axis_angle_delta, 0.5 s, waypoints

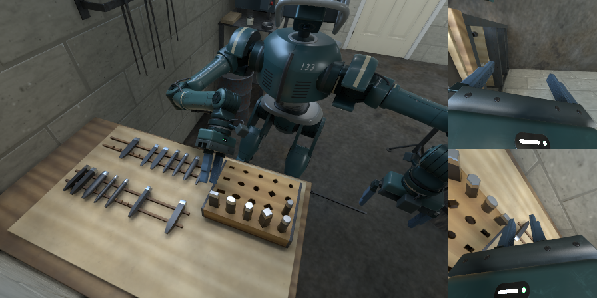R 584 -16 178, 75 23 -62, 66 -27 70, 29. L 379 420 114, 0 0 -100, 0 100 0, 110. Base. Camera 852 190 664, -58 -35 -74, -53 85 1

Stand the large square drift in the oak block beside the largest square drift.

right position: 3.0 -6.1 -5.5; rotation: 0.66 0.26 -0.70 50.3
left position: 0.0 0.0 0.0
base: 0.0 0.0 0.0
